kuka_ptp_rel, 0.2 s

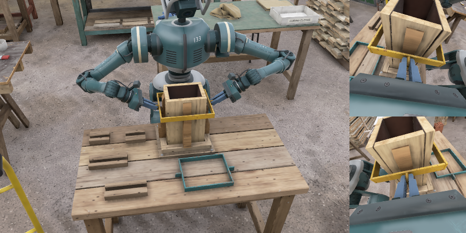R joints 12 59 -8 124 -67 75 -53, 341 -167 229, -2 85 -53, 100 3 0, 8. L joints 42 69 -48 131 -67 52 -46, 336 110 228, 2 -83 -55, -100 -2 0, 8. Torso joints 380. Base. Camera 1467 -197 1063, -78 9 -62, 12 99 -1

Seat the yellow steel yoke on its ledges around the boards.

R: PTP_REL {A1 -2.62, A2 -0.74, A3 -0.71, A4 -0.93, A5 -1.68, A6 -0.92, A7 -2.86}
R: GRIP(0.0)
L: PTP_REL {A1 -2.76, A2 -0.32, A3 -1.26, A4 -1.04, A5 -1.34, A6 -1.64, A7 -2.89}
L: GRIP(0.0)
